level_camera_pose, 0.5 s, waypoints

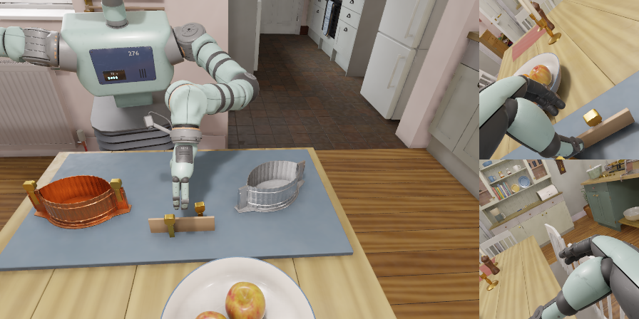R -575 220 568, 74 38 -55, -62 7 -79, 81, tips 13 -10 103, 18 89 104, 3 90 105. L -120 439 458, -13 99 -4, -21 1 98, 43, tips 13 -11 105, 18 -67 105, 3 -67 105. Base. Camera 562, 2 59 80, 100 -3 0
R356555392574538445438507421081t500500500i500500500m500500500 L470610365487599496479501598043t500500500i500500500m500500500 B500500500

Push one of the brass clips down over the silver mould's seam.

R356555392574538445439507421081 L464612360495600499481500598043i500499500
